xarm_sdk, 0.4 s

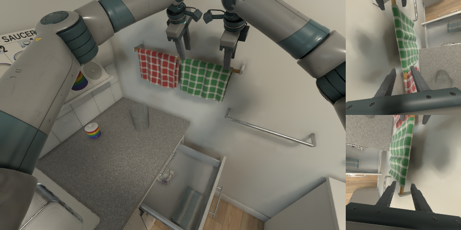R 794 -108 1405, 44 -16 -88, 83 -29 47, 49. L 860 82 1406, 44 -16 -88, -83 29 -47, 49. Base. Head 10 42. Camera 142 14 1671, 73 13 -67, 17 -99 0
right.set_servo_cartesian([794.4, -107.8, 1405.3, 152.1, 0.0, 70.6])
right.set_gripper_position(327)
left.set_servo_cartesian([859.8, 81.9, 1406.5, -152.0, -0.2, -109.3])
left.set_gripper_position(328)
base.move(0.0, 0.0, 0.0)
head.move(9.9, 42.0)

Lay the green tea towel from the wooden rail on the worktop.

right.set_servo_cartesian([800.1, -108.5, 1394.1, 152.1, 0.0, 70.6])
left.set_servo_cartesian([865.0, 80.8, 1393.6, -152.0, -0.2, -109.3])
head.move(9.8, 42.0)
